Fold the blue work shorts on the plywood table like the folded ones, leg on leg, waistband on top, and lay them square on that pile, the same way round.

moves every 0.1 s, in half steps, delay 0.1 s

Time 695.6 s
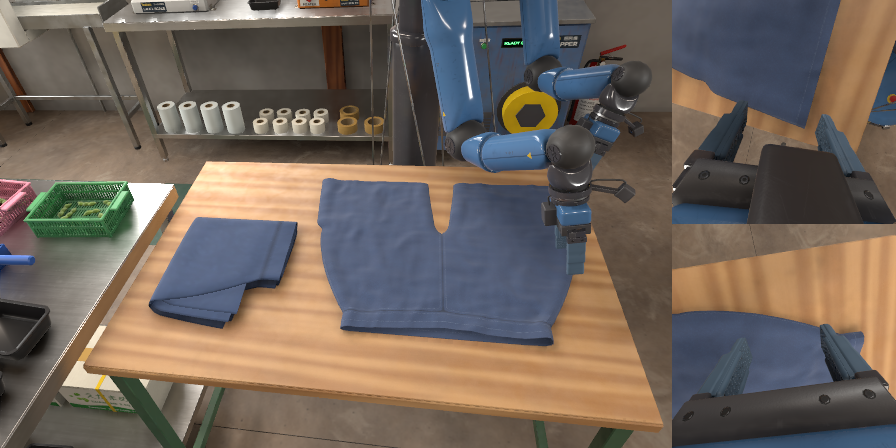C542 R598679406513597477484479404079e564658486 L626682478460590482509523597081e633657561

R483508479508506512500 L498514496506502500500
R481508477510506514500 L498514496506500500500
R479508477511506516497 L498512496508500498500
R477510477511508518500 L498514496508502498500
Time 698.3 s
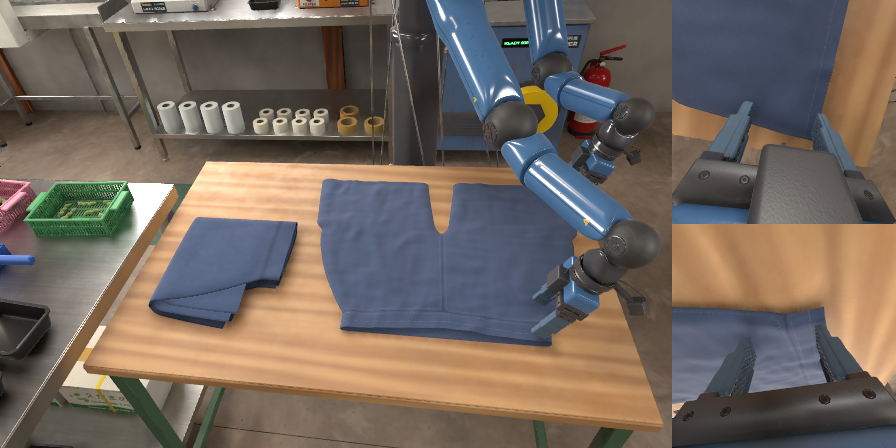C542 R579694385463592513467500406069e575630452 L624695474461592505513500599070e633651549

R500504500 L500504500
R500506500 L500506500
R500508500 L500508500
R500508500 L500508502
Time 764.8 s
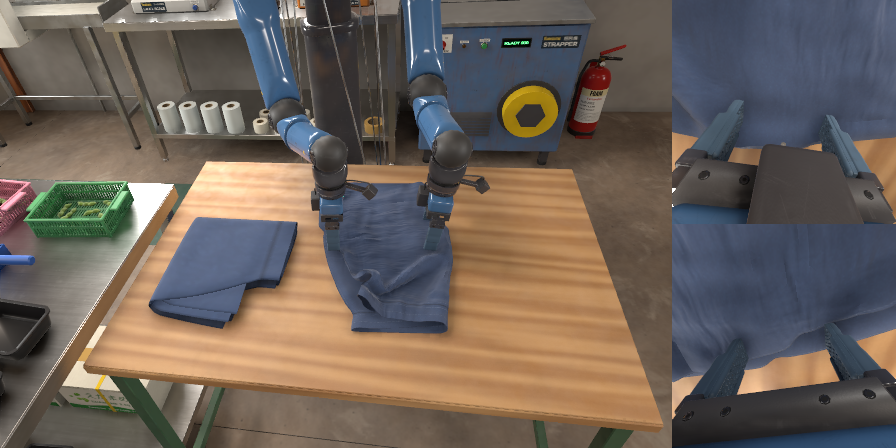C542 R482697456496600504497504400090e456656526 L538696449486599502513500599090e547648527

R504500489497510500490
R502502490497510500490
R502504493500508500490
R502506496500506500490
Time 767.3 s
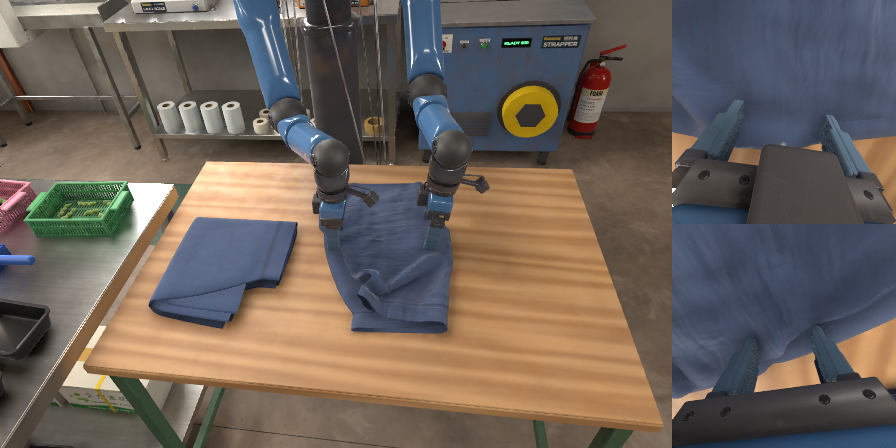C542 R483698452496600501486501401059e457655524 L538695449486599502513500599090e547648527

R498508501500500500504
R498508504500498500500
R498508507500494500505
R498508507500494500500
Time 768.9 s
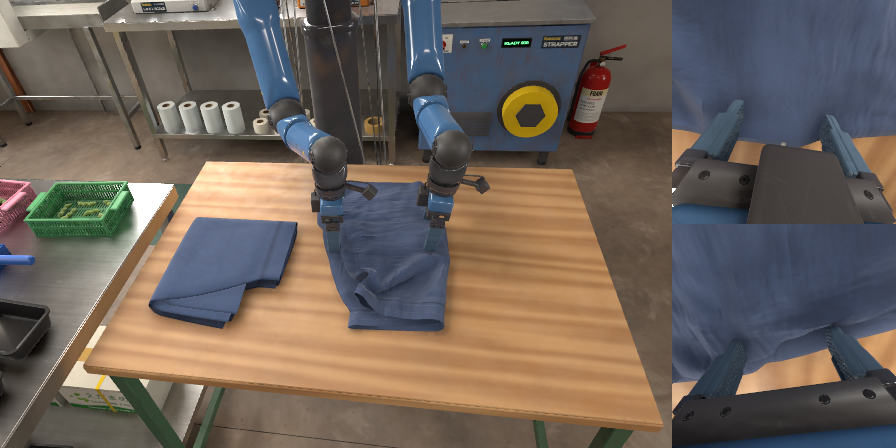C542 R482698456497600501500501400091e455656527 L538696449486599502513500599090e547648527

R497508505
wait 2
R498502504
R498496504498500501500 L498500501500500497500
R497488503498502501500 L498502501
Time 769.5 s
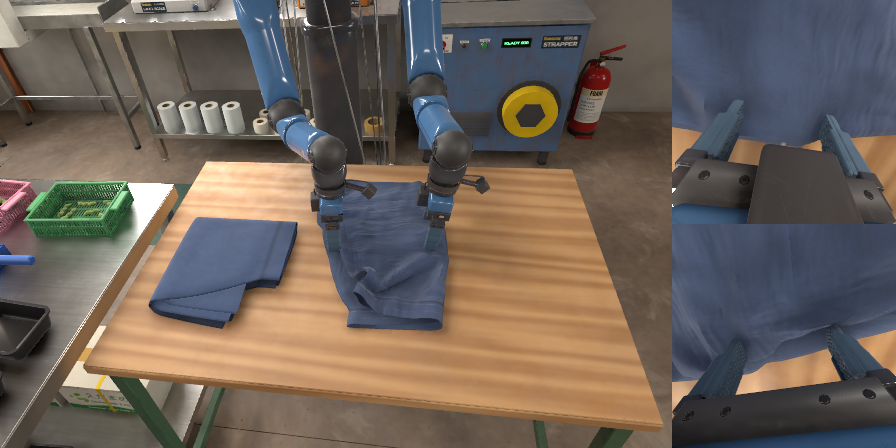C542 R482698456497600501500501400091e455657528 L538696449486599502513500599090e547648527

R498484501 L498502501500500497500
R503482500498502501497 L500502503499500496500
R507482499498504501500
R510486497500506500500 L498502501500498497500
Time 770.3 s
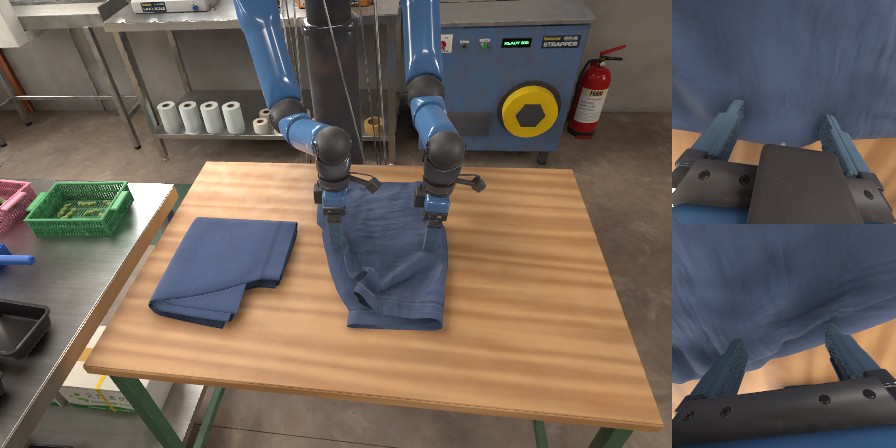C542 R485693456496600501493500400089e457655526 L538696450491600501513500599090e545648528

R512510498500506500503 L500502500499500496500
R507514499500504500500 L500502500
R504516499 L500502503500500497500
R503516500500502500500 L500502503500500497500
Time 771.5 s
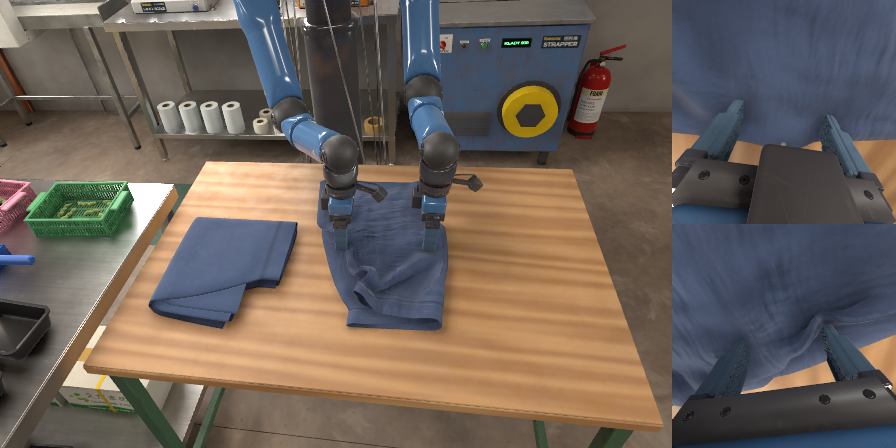C542 R488698455496600501487500401088e458655526 L538697450495600501513500599090e544649529

hold
hold
hold
L500502500
R501504502 L500504500
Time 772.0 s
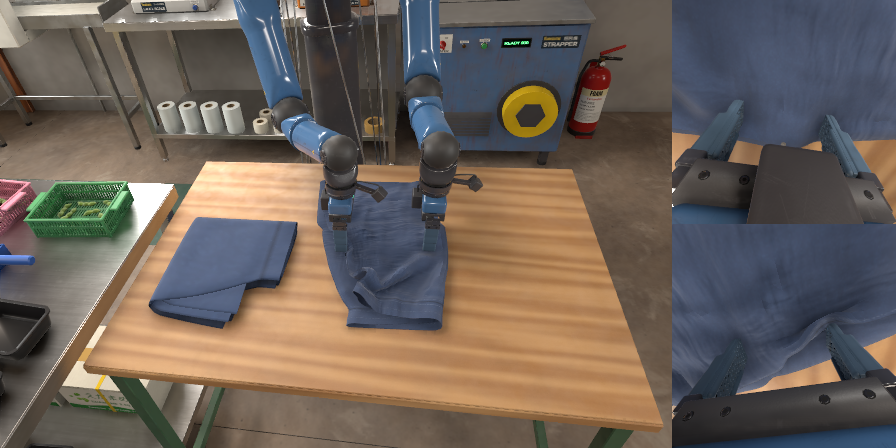C542 R488698455496600501487500401091e458655526 L538697450495600501513500599090e544649529

R501506502 L500508500
R498506501 L500510500
L500510500
L498510501502500499500
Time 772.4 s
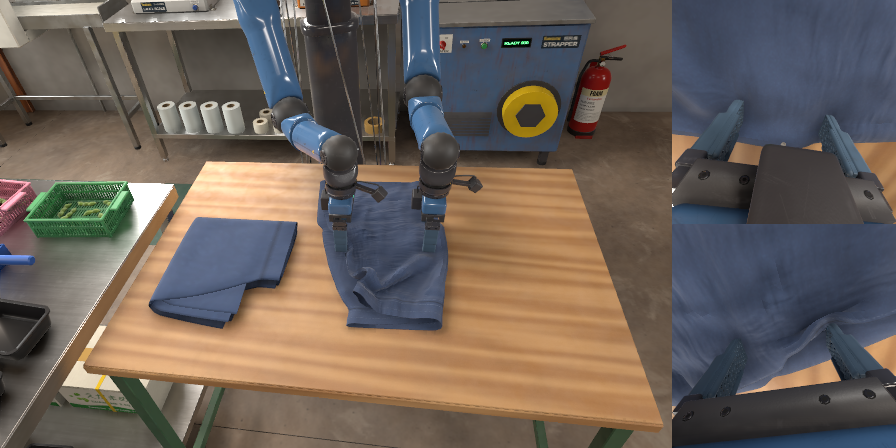C542 R488698455496600500487500401091e458655526 L538698450495600500513500599090e544649529

R500508500
hold
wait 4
R497502500
R496496501
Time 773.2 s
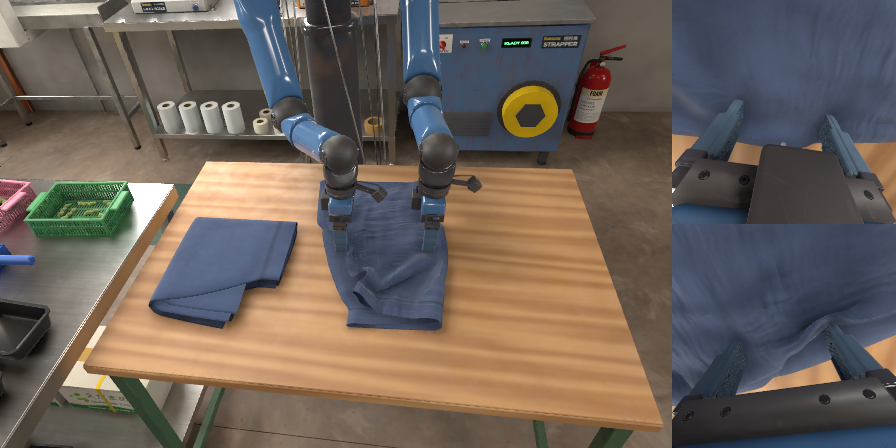C542 R488698455496600501487500401091e458655526 L538698450496600500513500599090e544649529

R493488501
R494482500500502500500
R496478498 L501508502
R500476497
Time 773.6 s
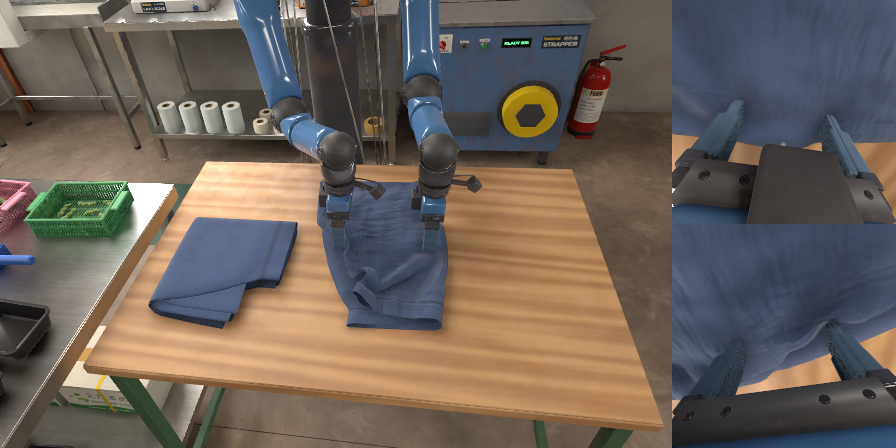C542 R487696455496600501487500401091e458655526 L538698450495600500513500599090e544649529

R505474496
R510472497
R516476494 L498508501
R525482492
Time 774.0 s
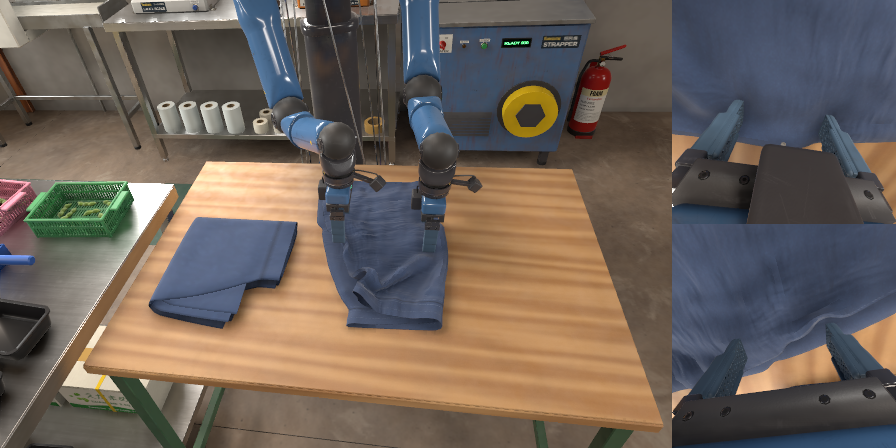C542 R488690455497600501487500401091e459654524 L538698450495600500513500599090e544649529

R533488493
R537498495
R536510493
R535522494
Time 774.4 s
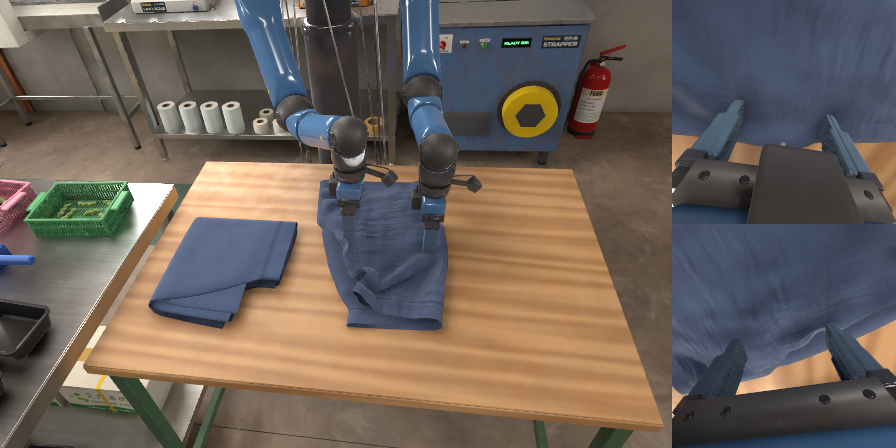C542 R494687454496600501487500401091e462652521 L538698450495600500513500599090e544649529

R526528494
R515532496
R502532499
R490530501
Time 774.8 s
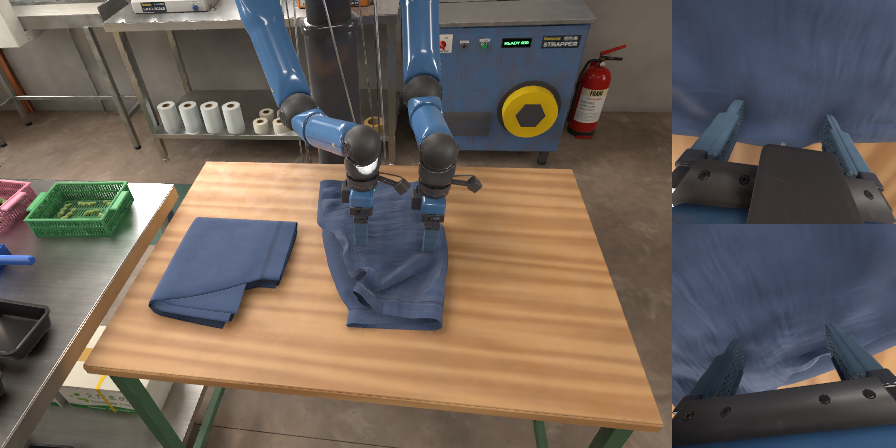C542 R500693453496600501487500401091e465650521 L538698450495600500513500599090e544649529

R483522501
R481514503
R480506504
R479504502
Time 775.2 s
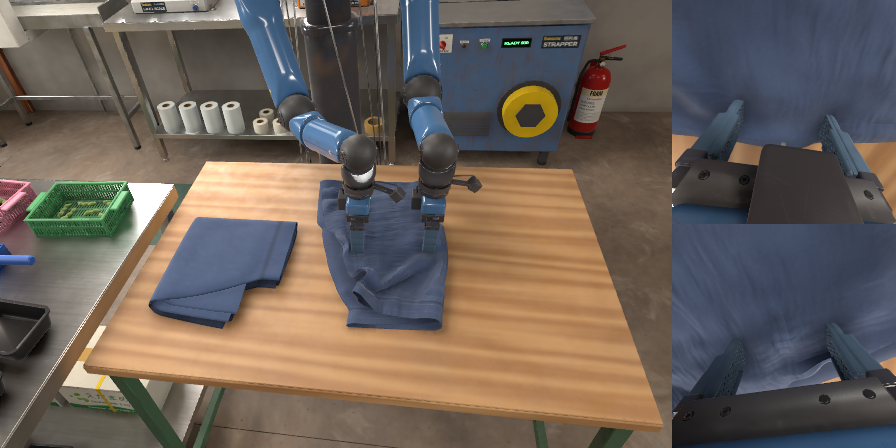C542 R497698453496600501487500401091e463652523 L538698450495600500513500599090e544649529

R479504502
R481502503
R483502501
R484504500
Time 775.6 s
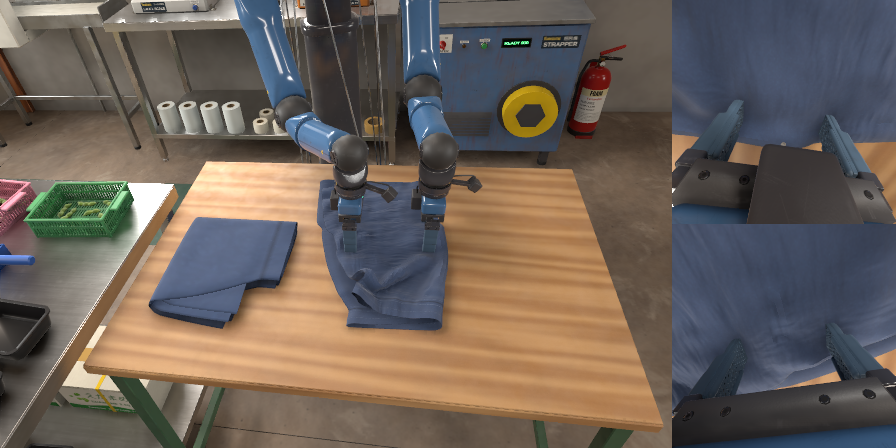C542 R493698454497600500487500401091e461654524 L538698450495600500513500599090e544649529

R487504500
R488502502
hold
R497504500
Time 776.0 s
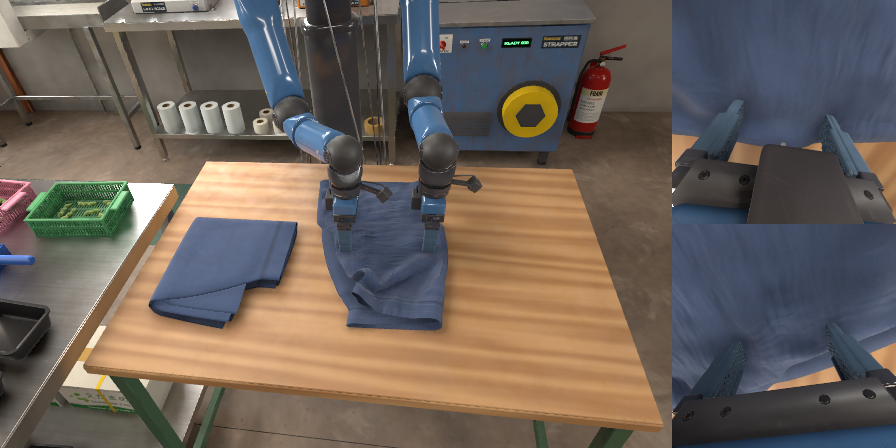C542 R490698454497600500487500401091e459654525 L538698450495600500513500599090e544649529

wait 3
R499504498
R499506498
hold
R499508498
hold
hold
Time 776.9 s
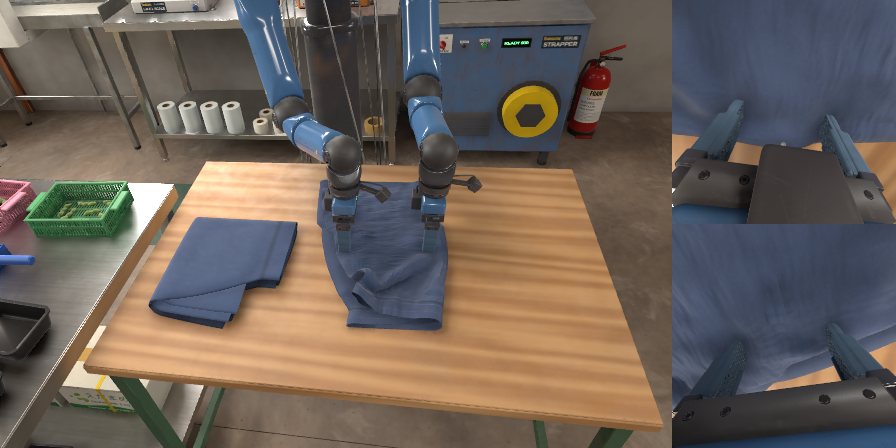C542 R490698454497600500487500401091e459654525 L538698450495600500513500599090e544649529

R499508498501500502493 L500510500501500502494
hold
hold
hold
hold
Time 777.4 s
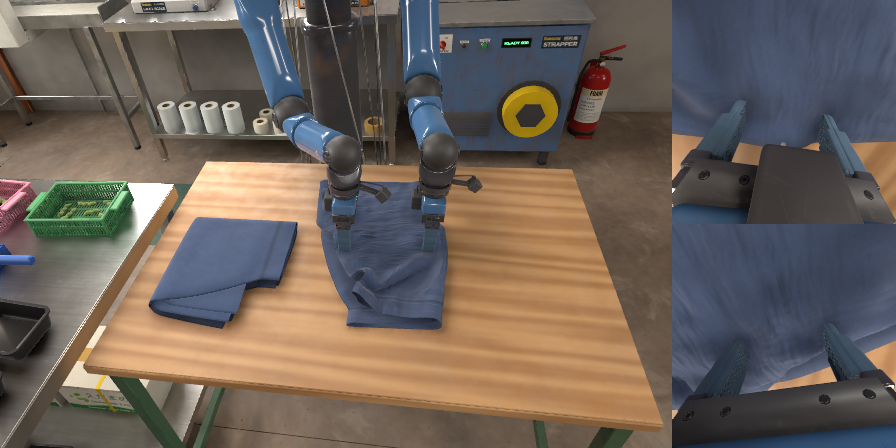C542 R490698454497600501487500401085e459654525 L537698450495600500513501599084e544649529

R500510500 L501508502
R500510500500500500493 L501508502502500499493
hold
R497508500501500502500 L500510500
hold
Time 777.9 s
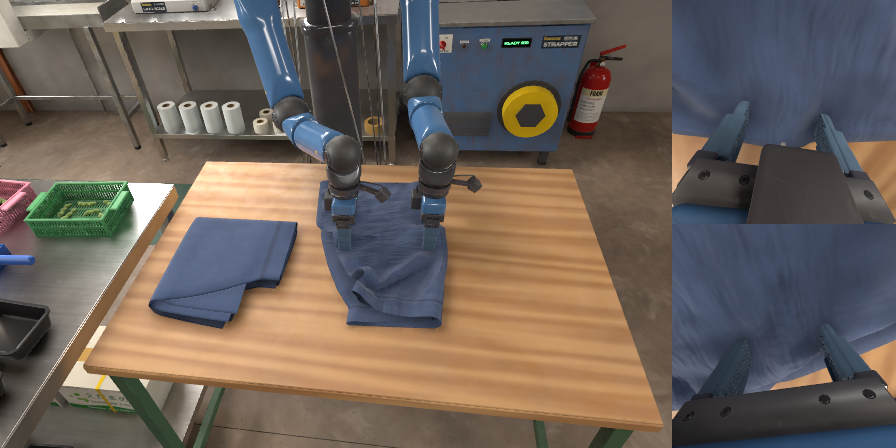C542 R490698454497600500487500401078e459654525 L537698450495600500513501599077e544649529

R500508500501500502493 L501510502503500500494
hold
hold
hold
R499508498501500502493 L501510502503500500493
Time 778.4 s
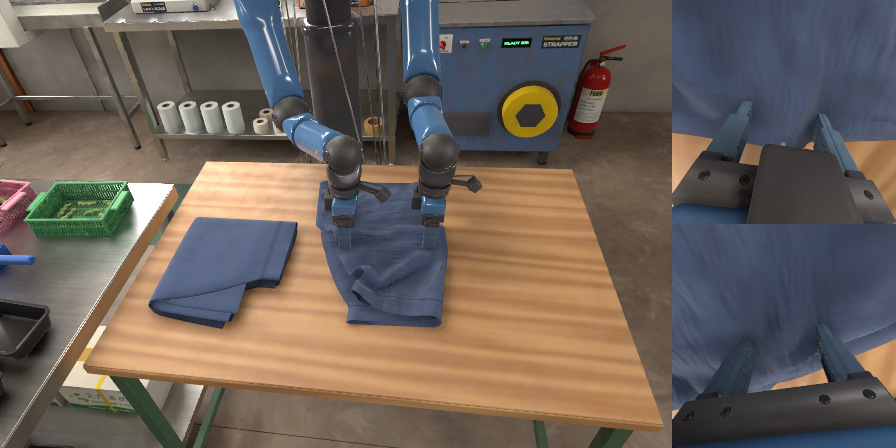C542 R490698454497600501487500401071e459654525 L537698450495600500513500599072e544649529

hold
hold
hold
R500508500500500500493 L501510502502500499493
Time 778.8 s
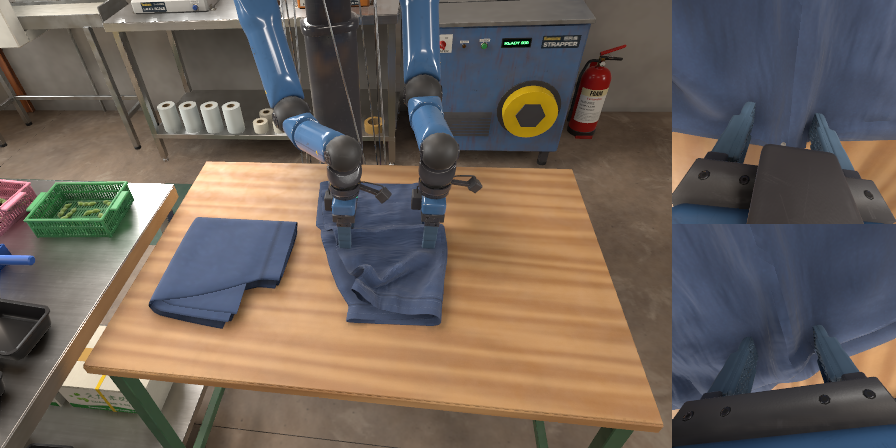C542 R490698454496600501487500401065e459654525 L537698450495600500513500599065e544649528

hold
hold
hold
R500508500501500502494 L500510503503500500493
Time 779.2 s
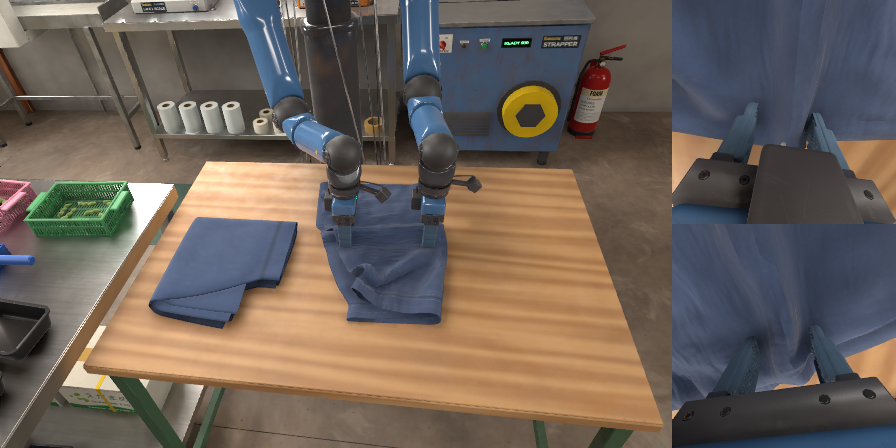C542 R490698454497600500487500401058e459654525 L537698450495600500513500599058e544649529

hold
L501512502
hold
R500510500500500500493 L501510502501500502493
hold
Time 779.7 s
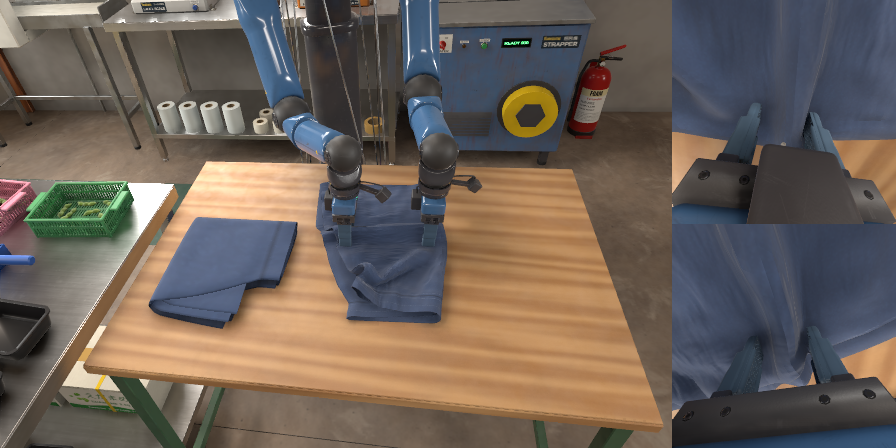C542 R490698454496600500487500401052e459654525 L537698450495600500513500599052e544649528

R499508498501500502500
hold
R500508500501500502493 L501510502502500499493
hold
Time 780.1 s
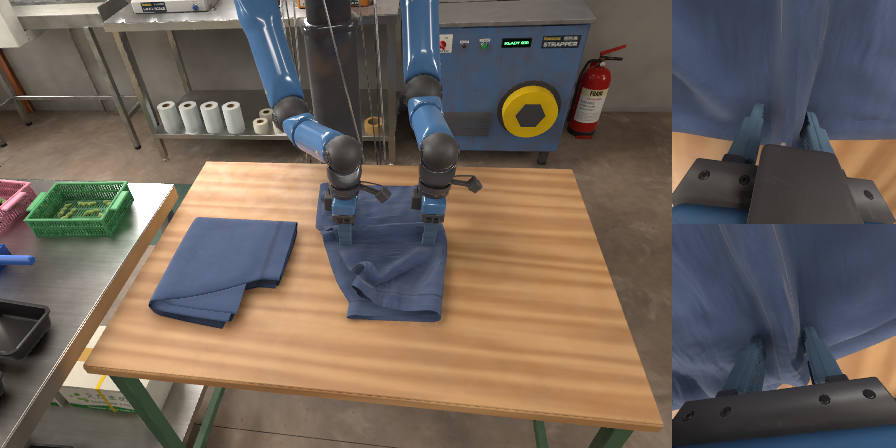C542 R490698454496600500487500401046e459654525 L537698450495600500513501599045e544649529

hold
hold
R500508500500500500493 L501508502503500500493
hold
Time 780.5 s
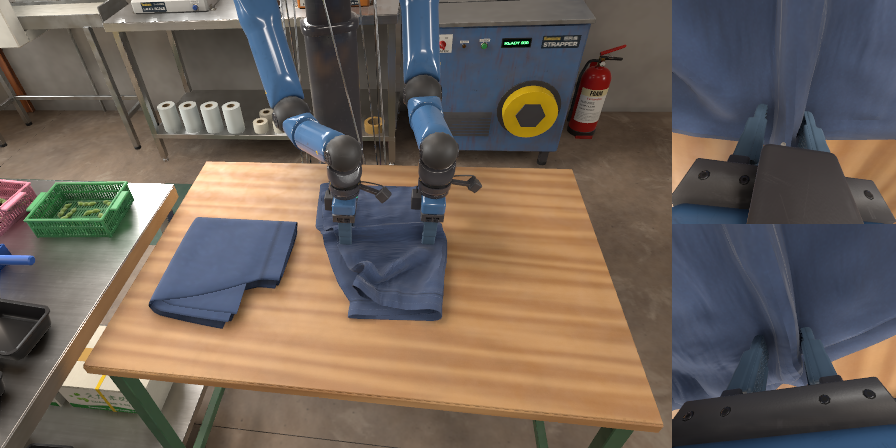C542 R490698454496600500487500401033e459654525 L537698450495600500513501599033e544649529

hold
hold
R500506500501500502492 L501510502502498499493
R499508498
L501510504503500500500
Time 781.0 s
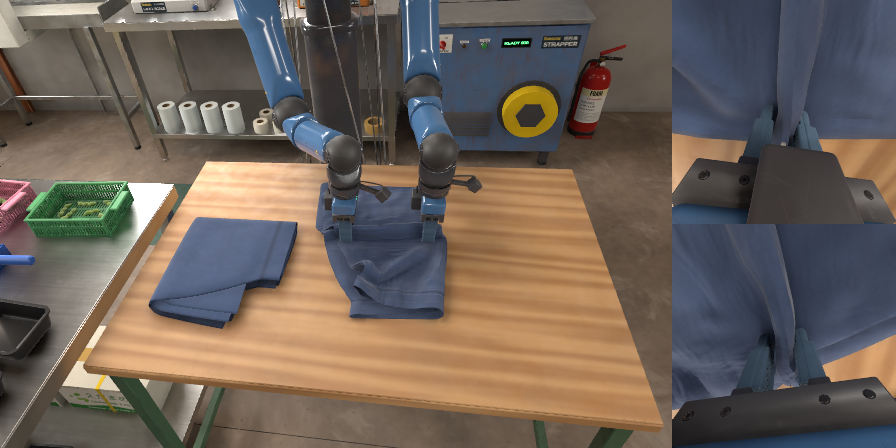C542 R490698454496600500487500401026e459654525 L537698450495600500513501599026e544649529

hold
R500508500500500500493 L501510502503500500493
hold
L501510502
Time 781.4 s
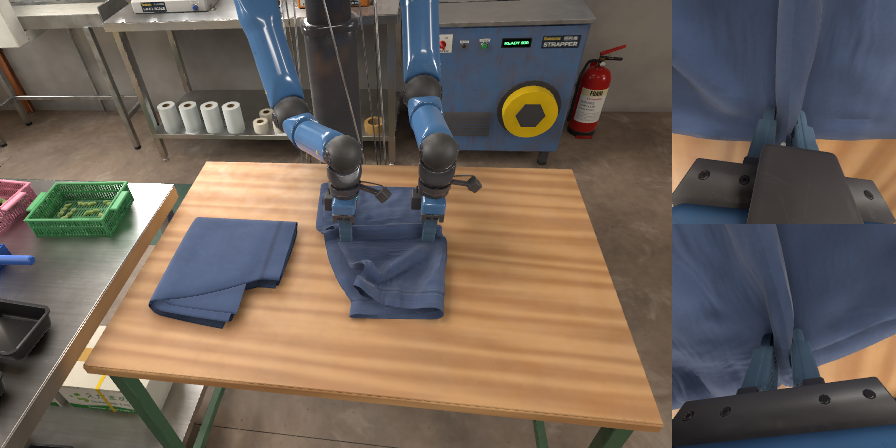C542 R490698454497600500487500401019e459654525 L537698450495600500513500599021e544649529

hold
R498508501501500502493 L501508502500500500492
hold
R500510503
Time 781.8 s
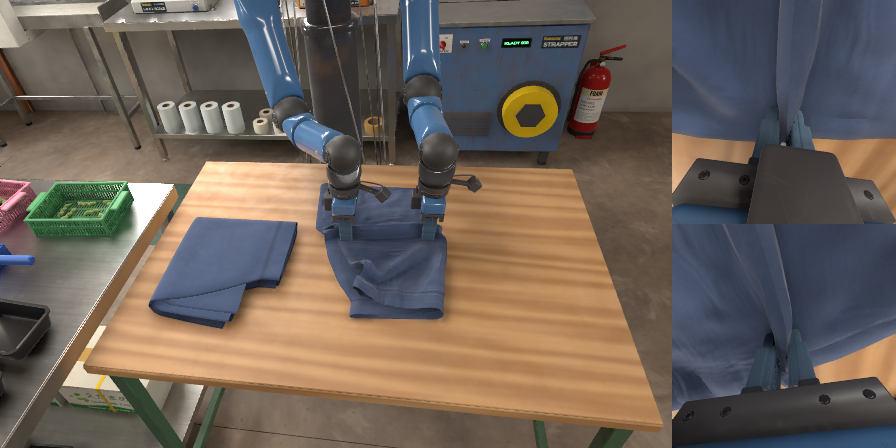C542 R490698454497600500487499401014e459654525 L537698450495600500513501599015e544649529

L501510502
R498510501501500502493 L501510502503500500493
hold
L503510500
R498508501
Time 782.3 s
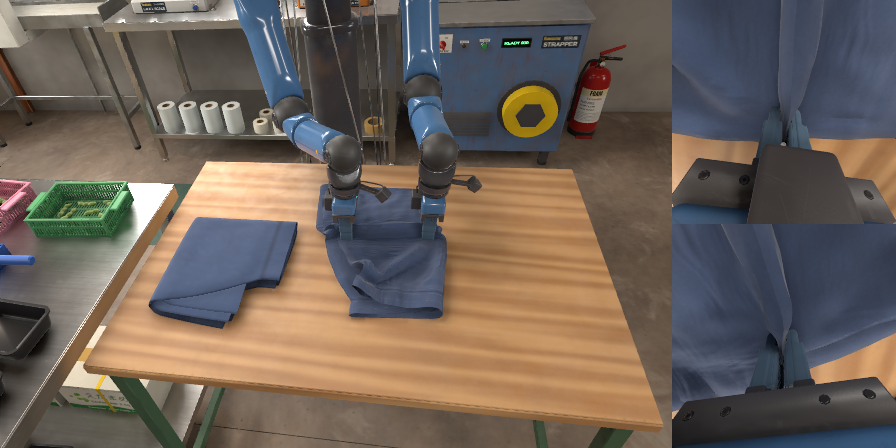C542 R490698454496600499487499401009e459654525 L537698450495600500513500599010e544649529

L501510502502500499495
R498510501 L501510502502500499495
hold
hold
